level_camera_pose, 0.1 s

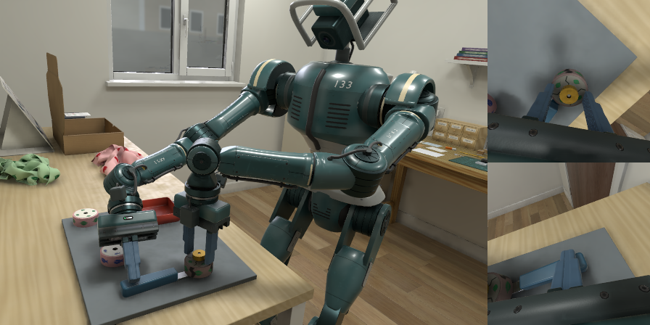R -175 423 579, 32 61 -73, -91 -1 -41, 0. L -61 413 654, -1 100 0, 82 1 -57, 46. Base. Camera 1272, 2 31 95, 100 -8 0
R456606395532561427409499459000 L485603414499600500582501443046 B500500500

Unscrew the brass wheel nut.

R456608396532563429409500460000 L484603413499600499585501448007
